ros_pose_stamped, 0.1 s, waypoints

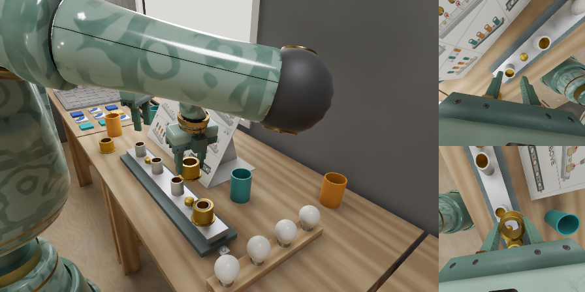R 369 -200 924, 7 18 -98, 94 -35 0, 47. L 422 44 949, 1 0 -100, -95 -31 0, 38. Base. Camera -55 -611 1298, 70 53 -48, 61 -79 2
right_pose: {position: {x: 0.3693, y: -0.1997, z: 0.9241}, orientation: {x: -0.817, y: -0.567, z: -0.083, w: 0.055}}
right_gripper: {position: 0.0466}
left_pose: {position: {x: 0.4218, y: 0.0436, z: 0.9488}, orientation: {x: -0.808, y: 0.589, z: -0.003, w: 0.001}}
left_gripper: {position: 0.0377}
base: {forward: 0.0000, left: 0.0000, turn_left: 0.000}

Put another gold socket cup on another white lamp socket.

right_pose: {position: {x: 0.3653, y: -0.1787, z: 0.9150}, orientation: {x: -0.820, y: -0.561, z: -0.045, w: 0.106}}
right_gripper: {position: 0.0366}
left_pose: {position: {x: 0.4217, y: 0.0435, z: 0.9479}, orientation: {x: -0.810, y: 0.587, z: -0.002, w: 0.002}}
base: {forward: 0.0004, left: -0.0001, turn_left: -0.001}
